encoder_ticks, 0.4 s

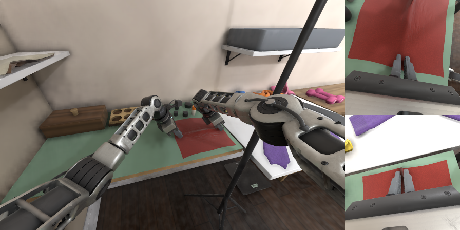R joints 88 2 -126 31 -94 80 110, 633 -234 17, 14 -56 -82, -97 -24 0, 9. L joints 53 -3 -28 56 46 -83 -48, 583 -32 17, 13 -53 -84, -97 -24 0, 9. Torso joints 302. Base. Head 0 34. Camera 127 0 434, 83 0 -56, 0 -100 0
3046,2068,617,2396,976,2959,3294,9,2655,2012,1725,2683,2576,1103,1498,9,302,0,0,2048,2048,2438

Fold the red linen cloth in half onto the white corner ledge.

3040,2067,618,2386,978,2952,3289,6,2657,2009,1724,2672,2573,1108,1500,6,302,0,0,2048,2050,2438
